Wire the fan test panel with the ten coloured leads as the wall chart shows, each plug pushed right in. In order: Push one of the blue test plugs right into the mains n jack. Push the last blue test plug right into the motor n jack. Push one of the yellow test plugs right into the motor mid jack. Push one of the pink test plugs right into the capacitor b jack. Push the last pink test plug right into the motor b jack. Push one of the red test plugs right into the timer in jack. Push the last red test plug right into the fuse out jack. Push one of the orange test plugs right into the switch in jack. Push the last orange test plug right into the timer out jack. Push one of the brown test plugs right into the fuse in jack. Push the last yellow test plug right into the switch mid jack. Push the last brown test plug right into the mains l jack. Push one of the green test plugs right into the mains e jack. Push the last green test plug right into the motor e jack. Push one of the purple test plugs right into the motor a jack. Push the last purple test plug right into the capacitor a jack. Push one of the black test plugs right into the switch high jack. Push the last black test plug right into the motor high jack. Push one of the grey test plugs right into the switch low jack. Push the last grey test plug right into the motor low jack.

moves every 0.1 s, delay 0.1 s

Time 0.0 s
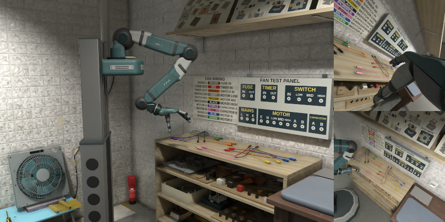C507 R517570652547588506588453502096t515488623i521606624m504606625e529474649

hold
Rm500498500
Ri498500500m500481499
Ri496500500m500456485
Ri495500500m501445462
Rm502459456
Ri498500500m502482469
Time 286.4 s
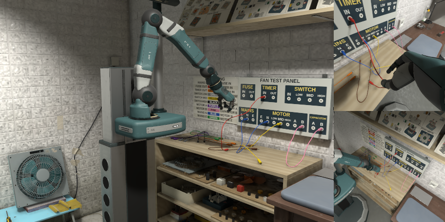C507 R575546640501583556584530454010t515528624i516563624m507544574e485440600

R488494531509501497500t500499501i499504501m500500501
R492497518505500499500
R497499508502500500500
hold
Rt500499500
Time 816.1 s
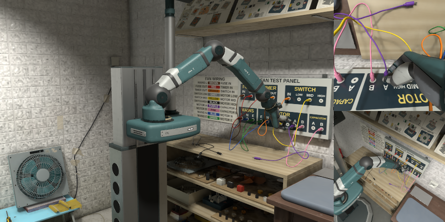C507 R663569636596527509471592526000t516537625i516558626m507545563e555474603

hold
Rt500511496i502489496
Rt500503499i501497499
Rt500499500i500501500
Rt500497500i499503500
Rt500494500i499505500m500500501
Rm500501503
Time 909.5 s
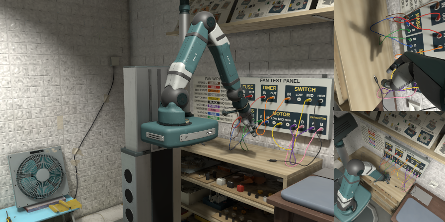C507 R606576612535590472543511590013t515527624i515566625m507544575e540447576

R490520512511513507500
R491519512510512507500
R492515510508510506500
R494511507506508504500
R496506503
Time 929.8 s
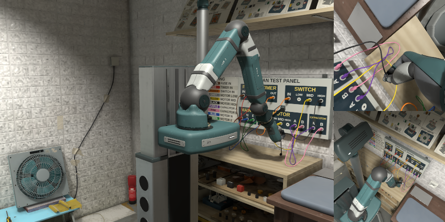C507 R643574611569521569501595470000t514539625i517549625m506545563e571457565

R505471507
R506471508
R506471507
R505471506500499500500
R504471506
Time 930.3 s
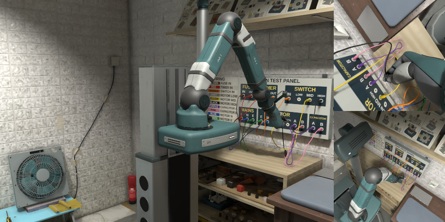C507 R646559615569522570501595470000t514539625i517549625m506545563e562450560

R504471506
R504470506
R504471506
R503474505500499499500
R502481503
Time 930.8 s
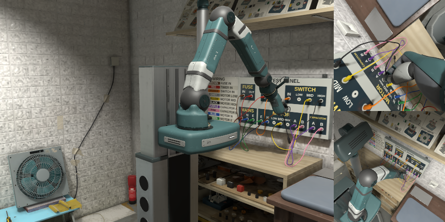C507 R648543618568522570501595470000t514539625i517549625m506545563e555446555

R501490502500500500500
hold
hold
hold
hold
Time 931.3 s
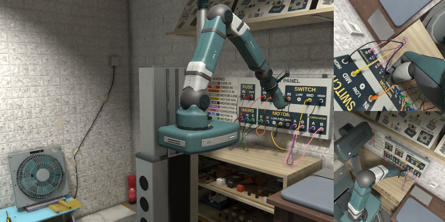C507 R649538619568521571502595469000t514539625i517549625m506545563e553445554

hold
hold
hold
hold
hold
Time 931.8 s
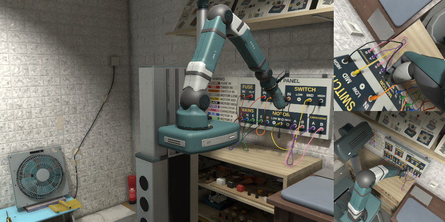C507 R648538619568521571502595470000t514539625i517549625m506545563e553445554

hold
hold
hold
R490501496
R480502492500499500500
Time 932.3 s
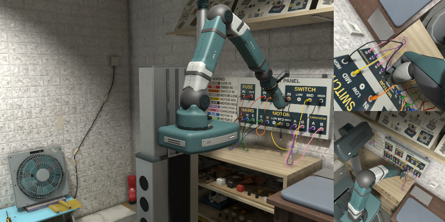C507 R648538619568521571502595470000t514539625i517549625m506545563e553445554

R473502490
R472504490500498500500
R472507491500498500500
R473510492500498500500
R477516496500497500500
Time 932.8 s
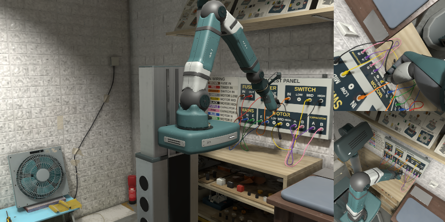C507 R635540614566521572503595470000t514539625i517549625m506545563e545442549

R481522500500497500500
R487527503
R491529504500498501500
R495530503
R498530499
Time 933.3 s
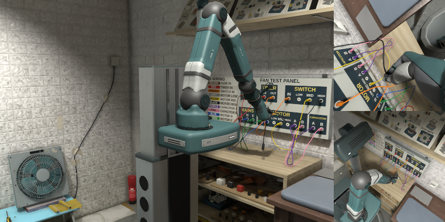C507 R626552614563521575504595470000t514539625i517549625m506545563e548443553

R501530495500501500500
R503529491500502500500
R505527488500503500500
R507526486500503500500
R509525485500504500500
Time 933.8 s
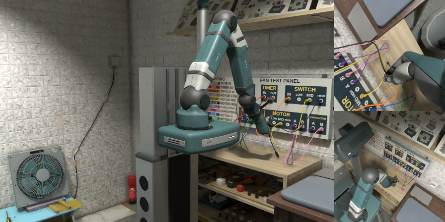C507 R627568611565521573503595470000t514539625i517549625m506545563e560450561

R510524484500505500500
R511523483500505500500
R512522482500505500500
R513521481500505500500
R513521481500505500500
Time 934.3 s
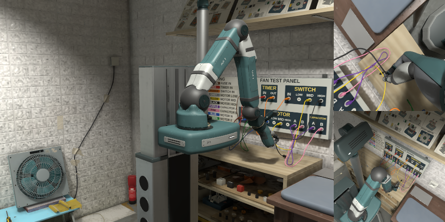C507 R632581602570521568500595470000t514539625i517549625m506545563e572458565

R513521481500505500500
R513521482500505500500
R511519483500505500500
R509515486500504500500
R505508491
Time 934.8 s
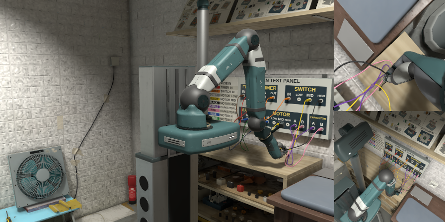C507 R639592593576521561498595470000t514539625i517549625m506545563e584468565

R502503496
hold
hold
R491498500500499500500
R483498501500498500500
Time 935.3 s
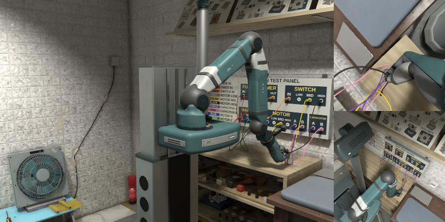C507 R641595590577521560497595470000t514539625i517549625m506545563e586470565

R482498503500497500500
R486497506500497500500
R489496509500497500500
R490496512500496500500
R490495513500496500500
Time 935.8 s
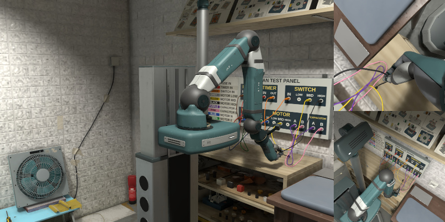C507 R633593593575521563499595470000t514539625i517549625m506545563e583468566

R490493513500496500500
R489492514500496500500
R489491514500496500500
R489490515500495500500
R487490513500495500500
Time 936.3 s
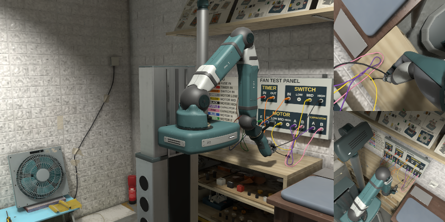C507 R627590600570521569501595469000t514539625i517549625m506545563e578464569

R479492502
R471494491500498500500
R474495490500498500500
R487498496
R497500500
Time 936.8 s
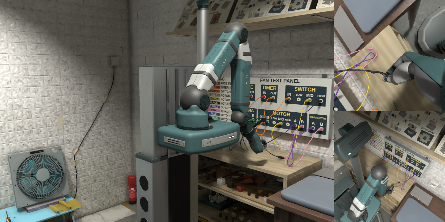C507 R616586600565522572503595469000t514539625i517549625m506545563e572460569

hold
hold
hold
R507493515500498501500
R512485528499496501500
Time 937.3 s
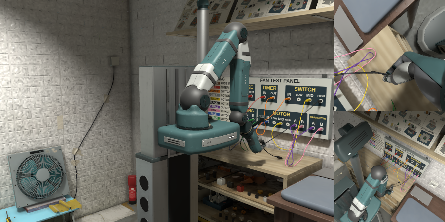C507 R615586600565521573503595469000t514539625i517549625m506545563e572459569

R500482524499495502500
R486481513499495502500
R483480509498495502500
R488480510498496502500
R499483506499499502500
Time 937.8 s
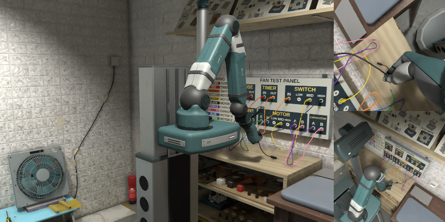C507 R613576610558525577502594467000t514539625i517549625m506545563e561452565

R509486498499502502500
R515492489499505501500
R518498483500506500500
R519502481500507500500
R519505480500507500500
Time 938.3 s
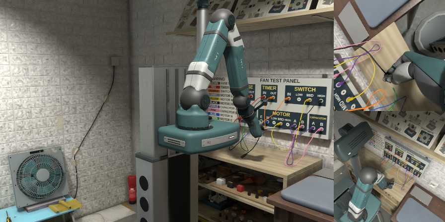C507 R618571608561528574499594466000t514539625i517549625m506545563e557448560

R518508480500506500500
R517510481500506500500
R517512482500506500500
R516514482500506500500
R515517482500506500500
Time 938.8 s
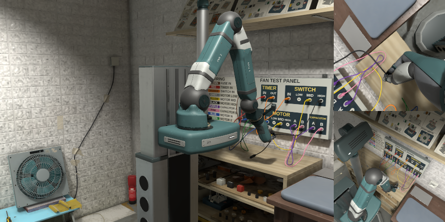C507 R628575598569528566495594466000t514539625i517549625m506545563e564451559

R515518483500505500500
R514518485500505500500
R513519485500505500500
R513520485500504500500
R513520486500504500500
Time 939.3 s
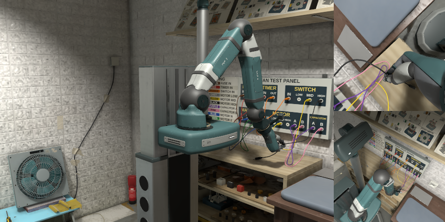C507 R635585589575528559491594467000t514539625i517549625m506545563e576459560

R511519487500504500500
R509517489500503500500
R505510493500502500500
hold
hold
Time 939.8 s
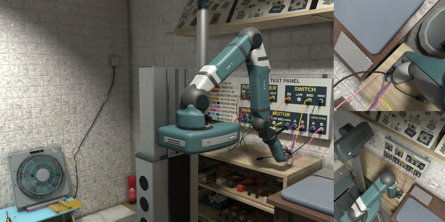C507 R641594584579528555489594467000t514539625i517549625m506545563e584466560

hold
hold
hold
R500500500
hold
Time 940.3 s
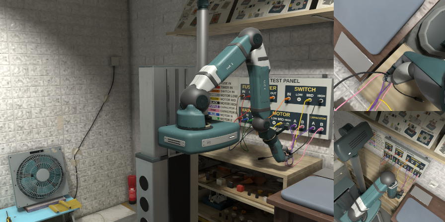C507 R641594583579528555489594467000t514539625i517549625m506545563e584466560

hold
hold
hold
Ri501492497
Rt501504498i500500499m500499503
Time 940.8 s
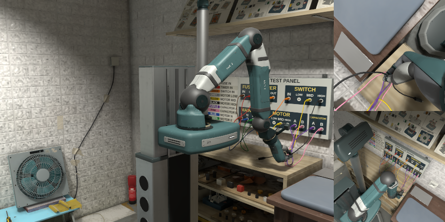C507 R641594583579528555489594467000t514539625i517549625m506545563e585466560

Rt501494499i498514502m500500507
Rt501488499i498516500m500499510
Rt501487500i498519500m500499508
Rt500492500i499510498m500500505
Rm500500502
